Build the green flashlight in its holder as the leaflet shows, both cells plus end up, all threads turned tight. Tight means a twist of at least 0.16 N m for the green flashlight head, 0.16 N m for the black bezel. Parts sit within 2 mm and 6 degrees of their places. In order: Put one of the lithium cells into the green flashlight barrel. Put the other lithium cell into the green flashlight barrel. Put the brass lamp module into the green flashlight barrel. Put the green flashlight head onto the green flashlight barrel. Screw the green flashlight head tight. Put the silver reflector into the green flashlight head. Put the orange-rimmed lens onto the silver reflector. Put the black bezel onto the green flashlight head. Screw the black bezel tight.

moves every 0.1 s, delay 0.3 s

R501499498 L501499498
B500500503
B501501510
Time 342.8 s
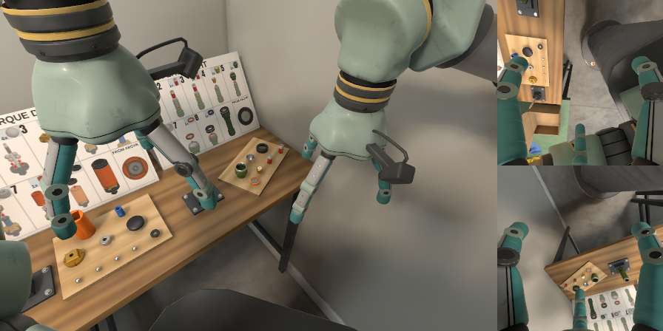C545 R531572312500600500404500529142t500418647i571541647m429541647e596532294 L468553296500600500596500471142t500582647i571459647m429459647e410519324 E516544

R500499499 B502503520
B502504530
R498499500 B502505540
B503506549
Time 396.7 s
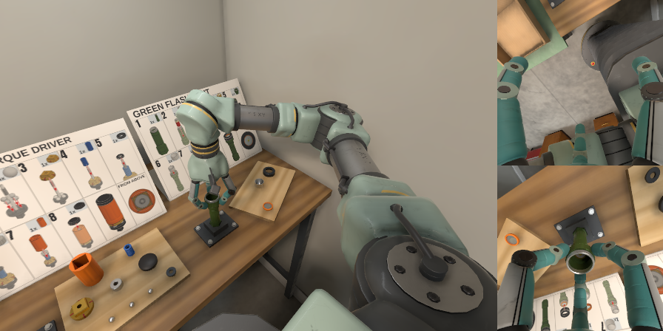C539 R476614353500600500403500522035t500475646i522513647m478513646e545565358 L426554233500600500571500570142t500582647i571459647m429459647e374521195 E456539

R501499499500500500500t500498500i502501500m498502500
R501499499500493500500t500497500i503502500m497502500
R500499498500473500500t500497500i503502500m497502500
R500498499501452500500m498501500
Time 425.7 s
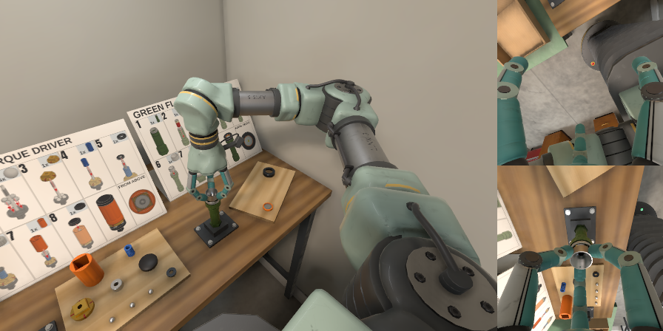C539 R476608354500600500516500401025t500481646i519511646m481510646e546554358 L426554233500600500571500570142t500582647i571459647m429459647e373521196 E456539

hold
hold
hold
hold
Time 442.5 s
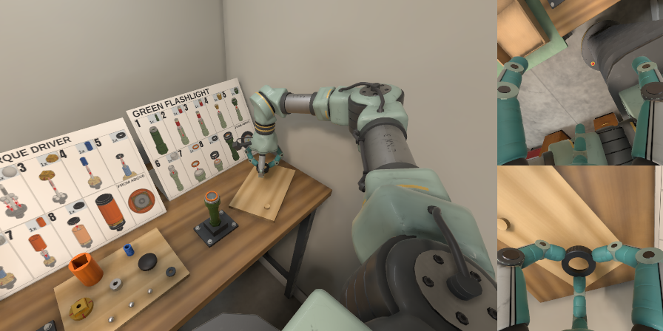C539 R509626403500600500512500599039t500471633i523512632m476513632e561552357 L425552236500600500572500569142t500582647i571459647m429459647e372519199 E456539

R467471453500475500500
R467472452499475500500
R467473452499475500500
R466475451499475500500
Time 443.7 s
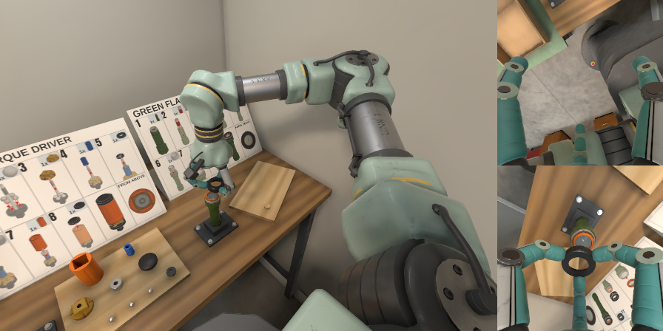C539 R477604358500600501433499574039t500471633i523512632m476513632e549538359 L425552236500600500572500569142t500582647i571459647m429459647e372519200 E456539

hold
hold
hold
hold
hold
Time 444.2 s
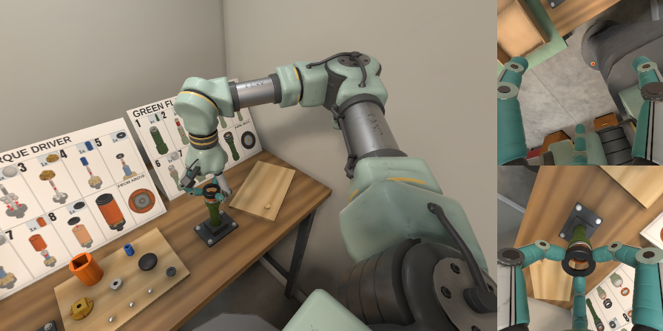C539 R475606356500600500430500571039t500471633i523512632m476513632e546538359 L425552236500600500572500569142t500582647i571459647m429459647e372519199 E456539

R501499500
Ri493497497
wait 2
R500501499
R500503499
R500504499
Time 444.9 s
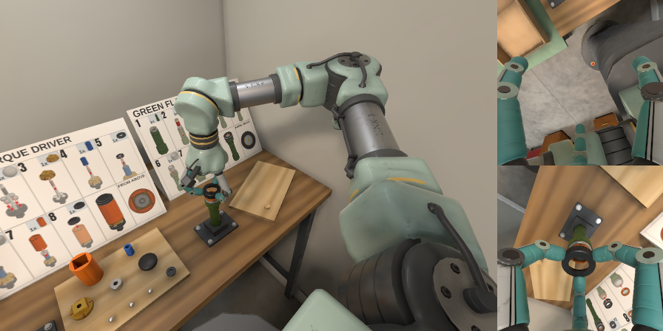C539 R475606356500600500430500571039t500471633i523512632m476513632e546538359 L425552236500600500572500569142t500582647i571459647m429459647e372519199 E456539

R500504499
R500504499
R500505499
R500505499
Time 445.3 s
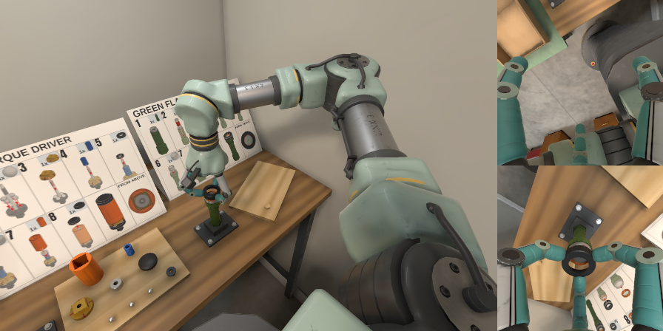C539 R475607356500600499430500571039t500471633i523512632m476513632e546539360 L425552236500600500572500569142t500582647i571459647m429459647e372519199 E456539

R500505498
hold
R501501498
hold
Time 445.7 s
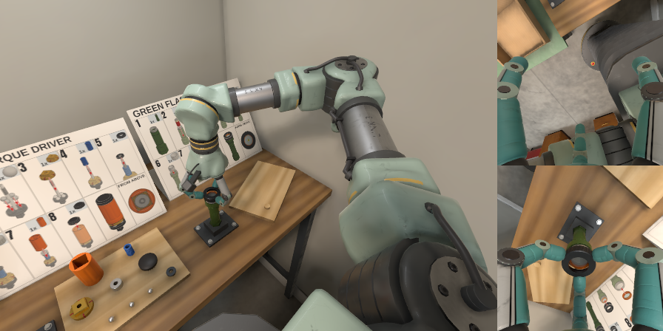C539 R475609356500600499430500571039t500471633i523512632m476513632e545540360 L425552236500600500572500569142t500582647i571459647m429459647e372519199 E456539

hold
R501499499500524500500
R500499500500548500500
R501499500500566500500
R501499500500572500500t500504498i492498497
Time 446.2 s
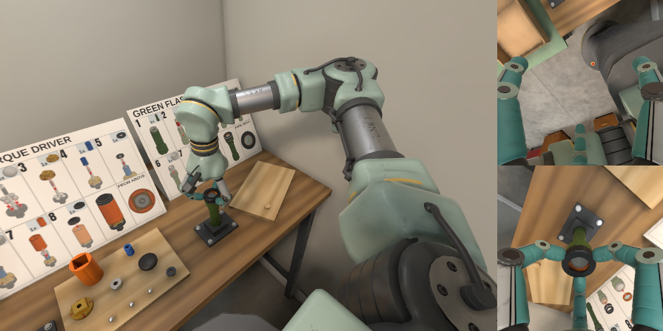C539 R475610356500600500430500572039t500471633i523512632m477513631e545541360 L425552236500600500572500569142t500582647i571459647m429459647e372519199 E456539

R501500499500573500500
R501499499500574500500
R501499499500574500500
R501499498500574500500
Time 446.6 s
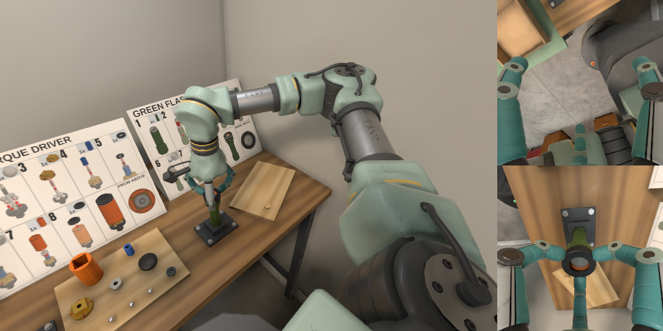C539 R475610356500600500497500600039t500471633i523512632m477513631e545543360 L425552236500600500572500569142t500582647i571459647m429459647e372519199 E456539

R500500498500573500500
R500500498500573500500
R500499499500573500500e498509501
R501499499500574500500
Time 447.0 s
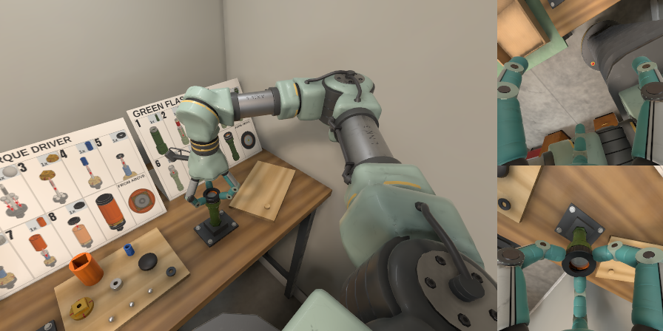C539 R476610356500600500567500574039t500471633i523512632m477513631e546547361 L425552236500600500572500569142t500582647i571459647m429459647e372519199 E456539

R501499499501574500500
R500500498500574500500
R500500498500573500500
R500500498500573500500
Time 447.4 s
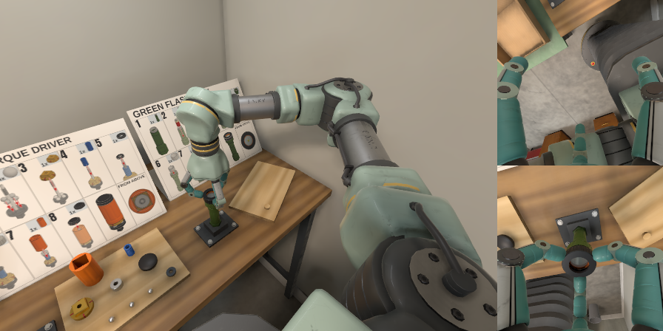C539 R476612353500600499599500487039t500471632i523512632m477513631e546552358 L426554233500600500571500570142t500582647i571459647m429459647e373521196 E456539

R500499499500574500500
R500499499500574500500
R500499499500574500500
R500500499500573500500i492498497m507496497
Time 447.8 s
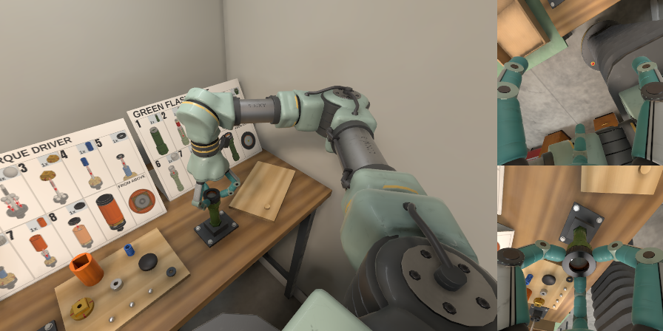C539 R476613353500600500554500416039t500471632i523513632m477513631e546557358 L426554233500600500571500570142t500582647i571459647m429459647e373521196 E456539

R500500499500573500500
R500499499500573500500
R500499499500574500500
R500499499500574500500
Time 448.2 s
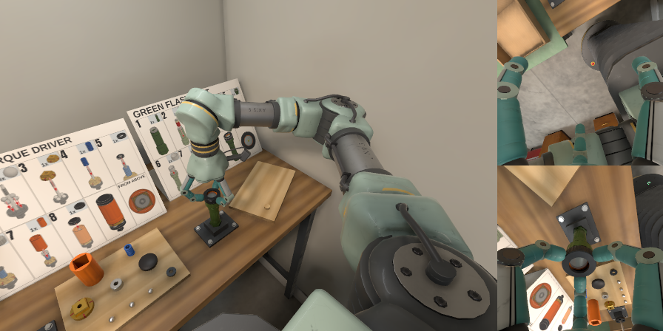C539 R476613353500600500470500405039t500471632i523513632m477513631e546562358 L426554233500600500571500570142t500582647i571459647m429459647e373521196 E456539

R500500499499574500500
R500500499499570500500
R501499499500549500500
R501499499500526500500
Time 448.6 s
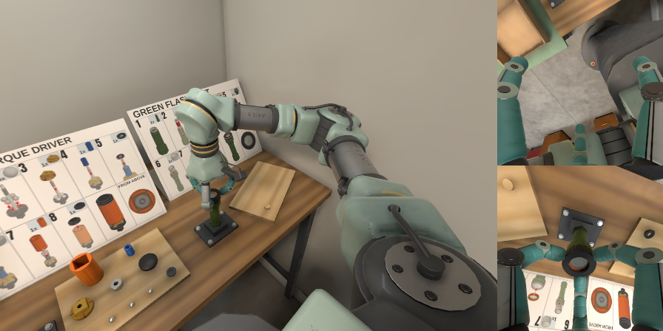C539 R475613353500600500408500461039t500471632i523513632m477513632e545567358 L426554233500600500571500570142t500582647i571459647m429459647e373521196 E456539

hold
hold
Rt500503499i491498496
hold
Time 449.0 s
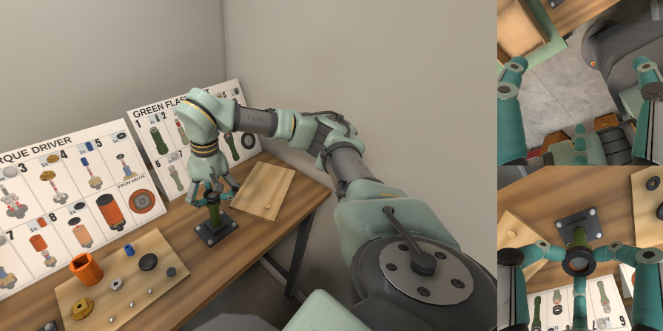C539 R475613353500600500401500514039t500471632i523513632m477513632e544571358 L426554233500600500571500570142t500582647i571459647m429459647e373521196 E456539

R501499499500501500500t500502499i496499498m504498498
R501499499500502500500t500500499i500499500m501500500
Rt500498500i501500500m499501500
R500499499500498500500t500497500i502501500m498501500
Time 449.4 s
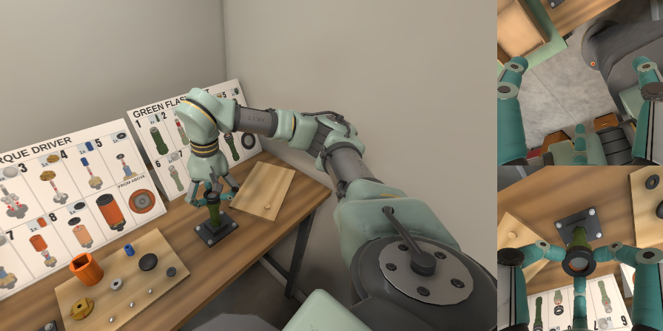C539 R476613353500600500401500515039t500471633i523513632m477513632e544571358 L426554233500600500571500570142t500582647i571459647m429459647e373521196 E456539

R500499499500484500500t500496502i503502500m497502501
R500500499500462500500t500497501i503502500
R501499499501444500500m498501501
R501499499501434500500i502502501
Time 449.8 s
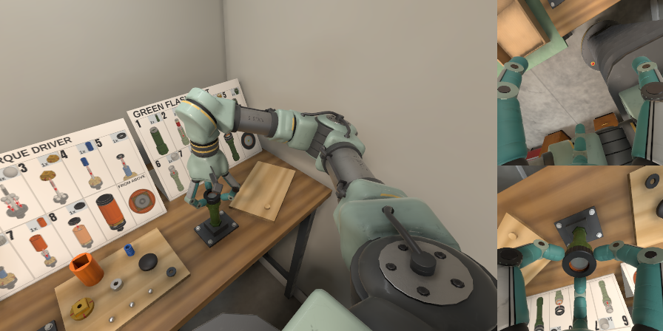C539 R476613353500600500401500515043t500469632i525513633m475515632e544571358 L426554233500600500571500570142t500582647i571459647m429459647e373521196 E456539

R501499499500431500500m499501501
R501499499500430500500t500501500m499501501
R501499499500430500500
R500499499500430500500
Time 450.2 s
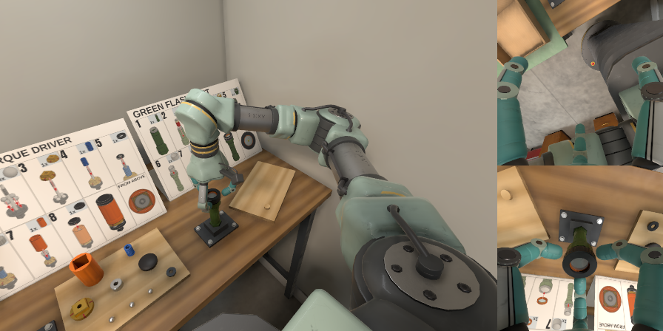C539 R476613353500600500407500462049t500466633i528515633m473516633e545567358 L426554233500600500571500570142t500582647i571459647m429459647e373521196 E456539

R500499499500430500500m499500500
R500498499500430500500
R501498499500430500500
R501498499500430500500
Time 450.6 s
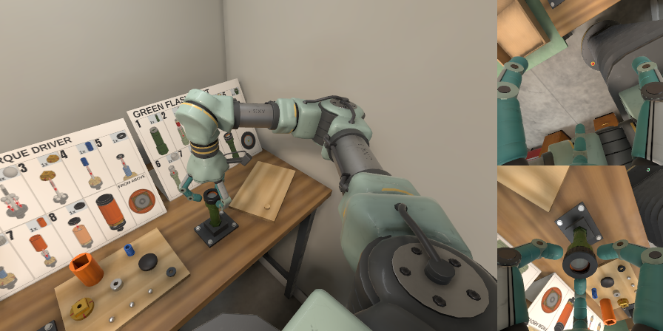C539 R476613353500600500475500403049t500467633i528516634m472516634e545562358 L426554233500600500571500570142t500582647i571459647m429459647e373521196 E456539

R501499499500430500500
R501499499500430501500
R500499499500430501500
R500498499500430500500
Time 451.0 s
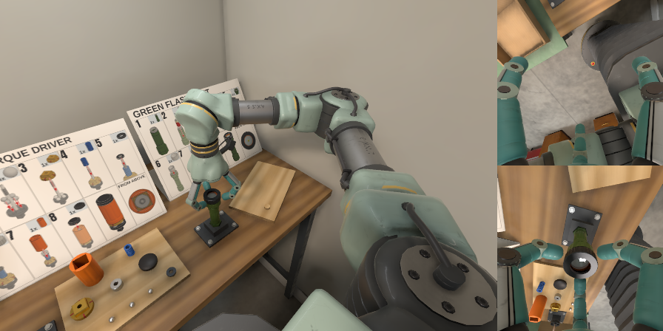C539 R476613353500600500555499416050t500467633i528516634m471516634e546557358 L426554233500600500571500570142t500582647i571459647m429459647e373521196 E456539

R500498498501430500500
R500498499501430500500
R501499498500430500500
R501498499500430500500
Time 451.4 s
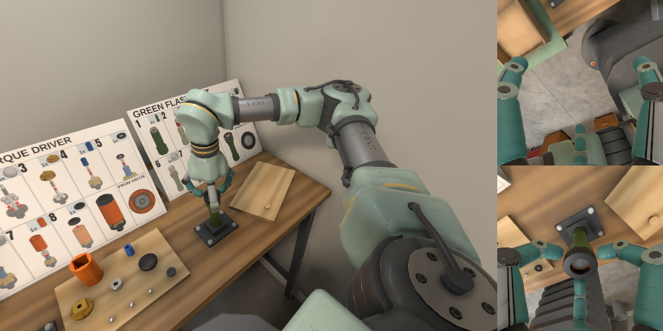C539 R476613353500600500599500484050t500467633i528516634m471516634e546554358 L426554233500600500571500570142t500582647i571459647m429459647e373521196 E456539

R501498499500431500500
R500499499500430500500
R500499499500430500500
R500499499500430500500
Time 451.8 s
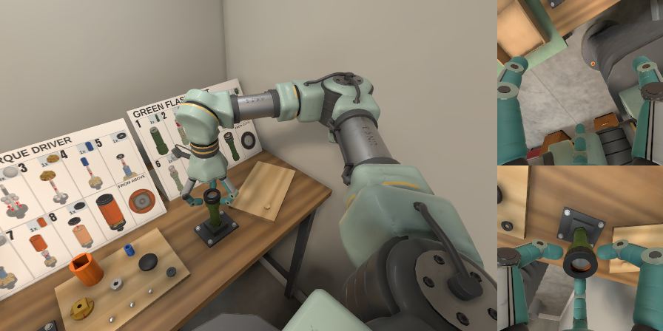C539 R476613353500600500578500562050t500467633i528516634m471516634e546550358 L426554233500600500571500570142t500582647i571459647m429459647e373521196 E456539

R501498499500430500500
R501498499500430500500
R501498499500441500500t500505499i496498499m504498499
R500499499500460500500
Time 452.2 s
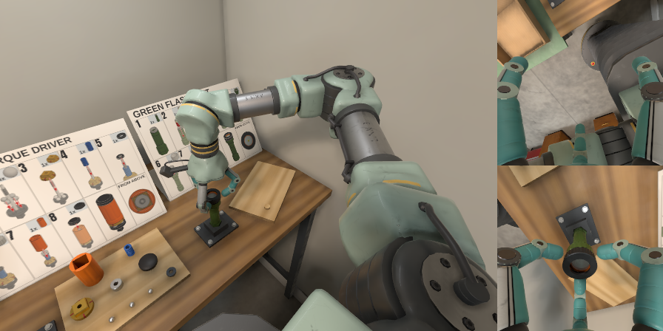C539 R476613353500600500507500600050t500467633i528516634m471516634e546546358 L426554233500600500571500570142t500582647i571459647m429459647e373521196 E456539

R500499499500479500500t500504499i496498499m504498499
Ri495497500m505497500
Rt500496501m501500500
Rt500498500i497498498m503498498
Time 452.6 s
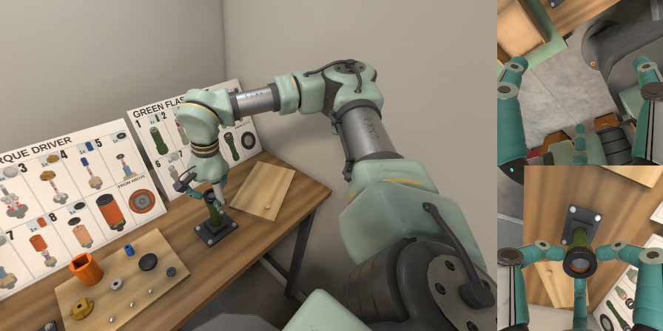C539 R476613353500600500447500585043t500471633i526515633m474515633e545544358 L426554233500600500571500570142t500582647i571459647m429459647e373521196 E456539

Rt500502499i495497496m506497496
Rt500505498i492496495m509495495
hold
hold
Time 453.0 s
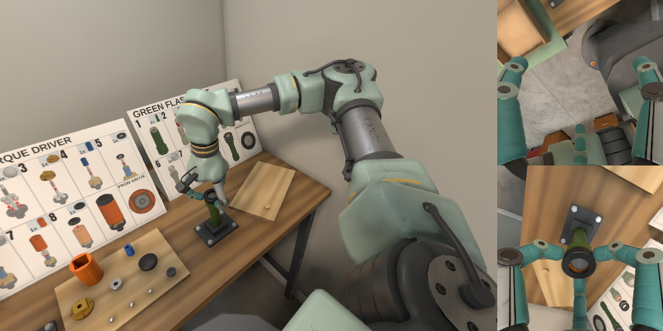C539 R476613353500600500443500582042t500469633i524513633m475514633e545543358 L426554233500600500571500570142t500582647i571459647m429459647e373521196 E456539

hold
R501498499500504500500m507497497
R501498499500524500500
R501498499500548500500
R500498499500565500500t500503499i494498497m506497497
R500498499501572500500t500502499i495499498m505498498
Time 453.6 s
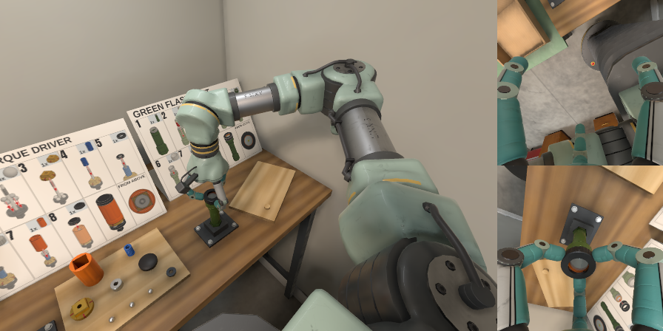C539 R476613353500600500444500583039t500470633i523512632m476513632e545543358 L426554233500600500571500570142t500582647i571459647m429459647e373521196 E456539

R500498498501573500500t500503499m505497498
R501498498500573500500i494498497m506496497
R501499498500573501500t500504498i492497496m507496496
R501498499500574500500
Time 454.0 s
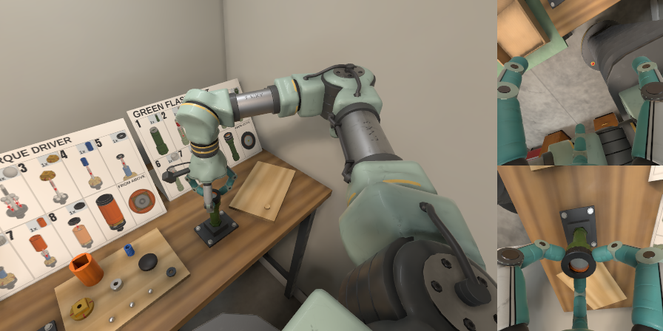C539 R476613353500600499505501600040t500470633i523512632m476513632e546546358 L426554233500600500571500570142t500582647i571459647m429459647e373521196 E456539

R500498499500574500500
R500498499500574500500
R500498498500573500500i493498497
R500498498500573500500
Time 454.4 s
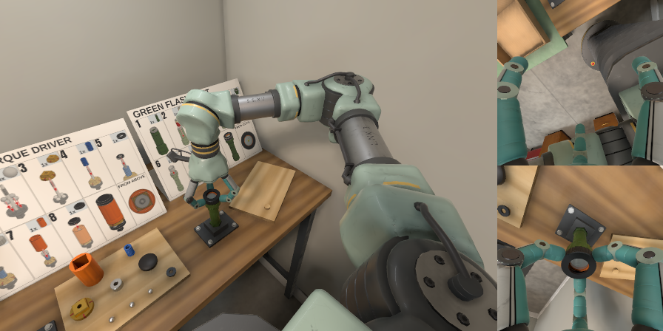C539 R476613353500600500572500569039t500470633i523512632m476513632e546550358 L426554233500600500571500570142t500582647i571459647m429459647e373521196 E456539

R500498498500574500500
R500498499500574500500
R500498499500574500500
R500498499500573500500
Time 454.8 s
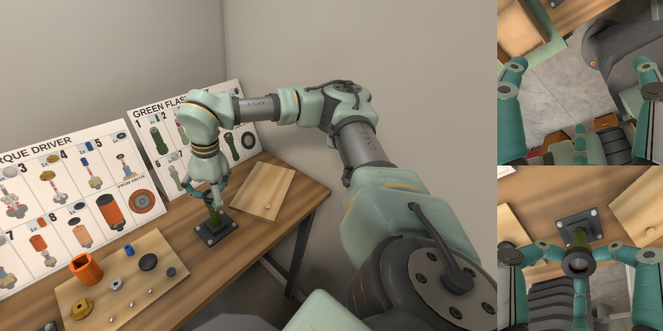C539 R476613353500600500598500479039t500471632i523512632m476514632e546554358 L426554233500600500571500570142t500582647i571459647m429459647e373521196 E456539

R500498499500573500500
R500498499500573500500e495511500
R500498498500574500500
R501498499500574500500
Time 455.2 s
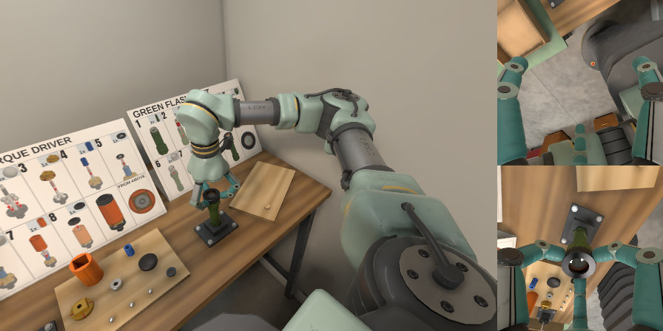C539 R476614353500600500547500411039t500471632i523512632m476514632e546559358 L426554233500600500571500570142t500582647i571459647m429459647e373521196 E456539

R501498498500574500500
R501499499500574500500
R500499499500573500500
R500498499500573500500
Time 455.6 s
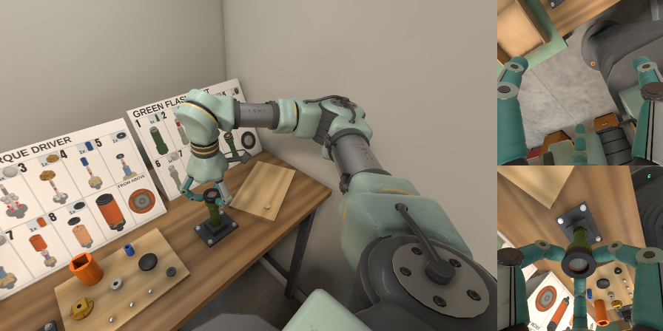C539 R476613353500600500462500407039t500471632i523512632m476514632e545563358 L426554233500600500571500570142t500582647i571459647m429459647e373521196 E456539

R500498499500573500500
R501498499500570500500
R501498499500550500500
hold
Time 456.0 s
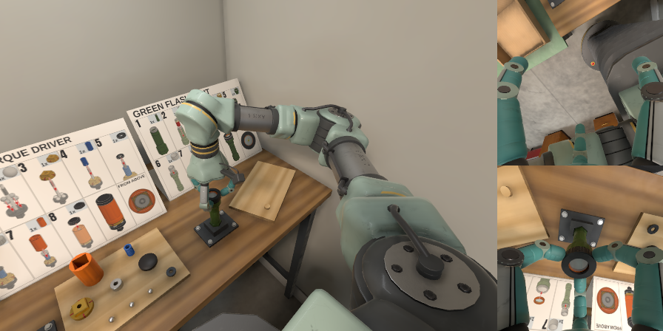C539 R476613353500600500409500459039t500471632i523512632m476514632e545568358 L426554233500600500571500570142t500582647i571459647m429459647e373521196 E456539

Rt500503499i493499498m506496497
R500498498500502500500t500502499i495500498m504497498
hold
hold
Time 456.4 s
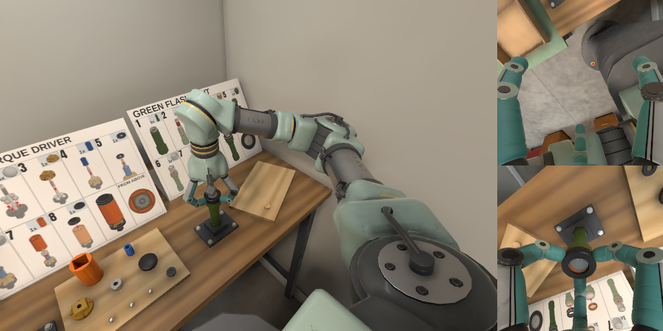C539 R476613353500600500405500532039t500471632i523512632m476514632e544572357 L426554233500600500571500570142t500582647i571459647m429459647e374521196 E456539

R501498499
hold
Ri495499498m506497497
Ri494499498
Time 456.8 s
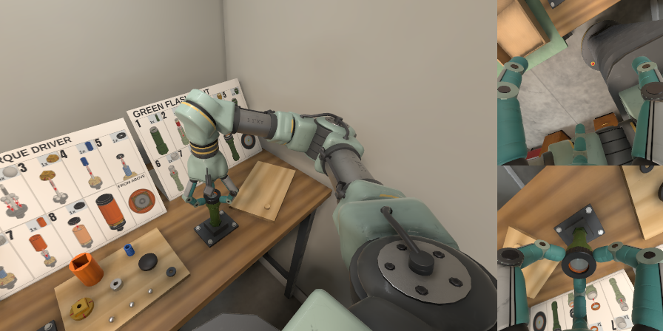C539 R476613353500600500406500534040t500470633i523513632m476513632e543572357 L426554233500600500571500570142t500582647i571459647m429459647e374521196 E456539

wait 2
R501497499500501500500t500501500i497499499m503498499
R501498499500502500500t500500501i500499500m500499500
R501498499500500501500t500498500i501501500m499501500
R501498499500494501500t500497500i502502500m498501500
R501498499500473500500t500496501i503503500m497502501
R501498499501451500500t500497501
R500499499501435500500i502501500
